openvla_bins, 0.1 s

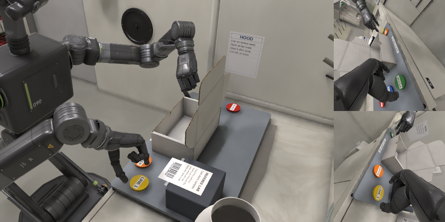R -81 152 721, 32 89 33, 65 -45 61, 41, tips 15 8 124, 16 86 125, 6 44 74, -10 40 66, -21 39 60. L 89 -75 1025, 38 81 46, 29 -57 77, 42, tips 15 -8 125, 15 -86 126, 6 -44 74, -10 -40 66, -22 -39 59. Base. Camera 1542, -1 -81 -59

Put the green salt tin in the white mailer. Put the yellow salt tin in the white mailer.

130 137 132 128 128 128 110 128 128 128 128 128 128 128 128 128 128 128 128 128 128 128 130 137 133 128 128 128 111 128 128 128 128 128 128 128 128 128 128 128 128 128 128 128 128 128 128
